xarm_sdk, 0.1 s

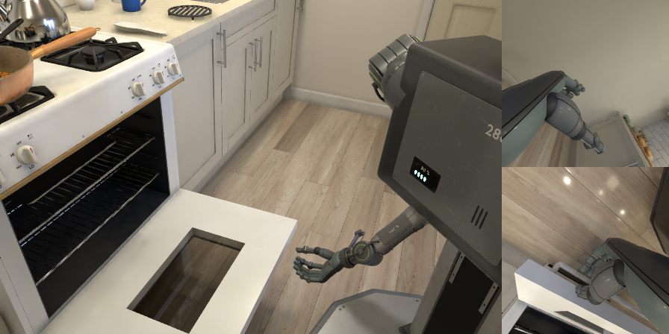R 109 -463 298, 71 -70 -4, -3 3 -100, 30, tips 18 31 148, 25 79 149, 5 79 149, -15 81 144, -33 83 130. L 661 507 894, 93 -37 3, -38 -93 4, 114, tips 18 13 147, 25 -124 148, 5 -124 149, -15 -125 145, -33 -123 122. Camera 663 385 1340, -32 -76 -56, -93 37 3
right.set_servo_cartesian([109.3, -463.2, 298.2, -92.3, -0.1, -134.8])
right.set_gripper_position(224)
right.move_thumb(17.9, 31.4, 147.6)
right.move_index(25.2, 79.2, 148.8)
right.move_middle(4.8, 79.4, 148.8)
right.move_ring(-14.9, 80.8, 144.3)
right.move_little(-32.9, 83.3, 129.6)
left.set_servo_cartesian([660.8, 507.2, 894.3, 50.5, -87.1, 107.4])
left.set_gripper_position(850)
left.move_thumb(17.9, 12.6, 147.0)
left.move_index(25.1, -124.1, 148.4)
left.move_middle(4.7, -124.5, 149.1)
left.move_ring(-14.9, -125.2, 144.7)
left.move_little(-33.4, -123.0, 122.4)

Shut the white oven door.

right.set_servo_cartesian([108.2, -463.3, 285.7, -91.9, -0.1, -134.9])
right.set_gripper_position(225)
right.move_thumb(18.7, 31.0, 147.9)
right.move_index(25.7, 79.7, 149.1)
right.move_middle(4.8, 80.0, 149.2)
right.move_ring(-15.1, 81.5, 144.3)
right.move_little(-32.9, 83.1, 129.6)
left.set_servo_cartesian([660.7, 507.2, 894.4, 48.6, -87.1, 109.3])
